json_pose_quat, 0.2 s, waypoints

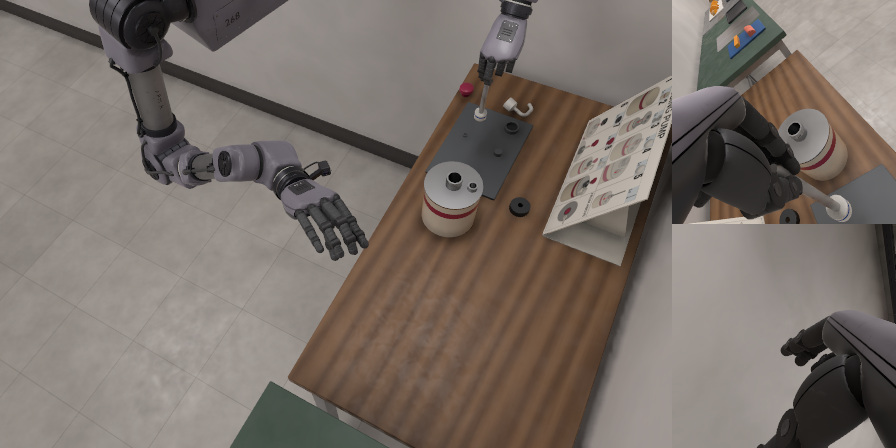R 524 -238 465, 83 -30 -46, 49 0 87, 96, tips 15 -12 123, 26 105 124, 5 106 125, -16 106 122, -40 102 103. L 399 356 326, 0 0 -100, -25 97 0, 2, tips 16 -37 124, 21 -53 125, 5 -55 126, -12 -43 56, -28 -40 51. Base. Camera 850 -522 1240, -40 34 -85, 72 69 -7
{"right": {"position": [0.524, -0.238, 0.465], "rotation": [0.447, 0.656, 0.550, 0.262], "gripper": 0.096, "thumb": [0.015, -0.012, 0.123], "index": [0.026, 0.105, 0.124], "middle": [0.005, 0.106, 0.125], "ring": [-0.016, 0.106, 0.122], "little": [-0.040, 0.102, 0.103]}, "left": {"position": [0.399, 0.356, 0.326], "rotation": [0.000, 0.126, -0.992, -0.002], "gripper": 0.002, "thumb": [0.016, -0.037, 0.124], "index": [0.021, -0.053, 0.125], "middle": [0.005, -0.055, 0.126], "ring": [-0.012, -0.043, 0.056], "little": [-0.028, -0.040, 0.051]}, "base": [0.000, 0.000, 0.000]}

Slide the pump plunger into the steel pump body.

{"right": {"rotation": [0.447, 0.656, 0.549, 0.262]}, "left": {"rotation": [0.000, 0.126, -0.992, -0.001], "gripper": 0.000, "thumb": [0.017, -0.053, 0.118], "index": [0.020, -0.046, 0.122], "middle": [0.005, -0.046, 0.121], "ring": [-0.012, -0.042, 0.056], "little": [-0.027, -0.039, 0.051]}}
